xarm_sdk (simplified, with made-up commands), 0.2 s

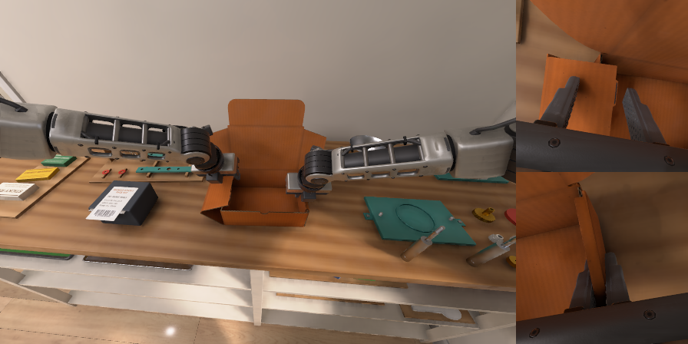R 509 -134 40, 43 -2 -90, -3 -100 1, 9. L 535 93 93, 49 -17 -85, -11 -99 13, 51. Base. Head 0 42. Camera 123 0 481, 74 0 -67, 0 -100 0
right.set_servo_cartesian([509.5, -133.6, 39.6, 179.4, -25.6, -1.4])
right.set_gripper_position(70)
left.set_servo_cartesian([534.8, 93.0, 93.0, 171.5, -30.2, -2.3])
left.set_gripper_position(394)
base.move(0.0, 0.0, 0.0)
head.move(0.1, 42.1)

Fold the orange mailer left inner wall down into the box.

right.set_servo_cartesian([510.2, -133.0, 37.7, 179.5, -25.5, -1.5])
right.set_gripper_position(56)
left.set_servo_cartesian([534.5, 92.8, 90.2, 170.8, -29.8, -1.8])
left.set_gripper_position(393)
base.move(0.0, -0.2, 0.0)
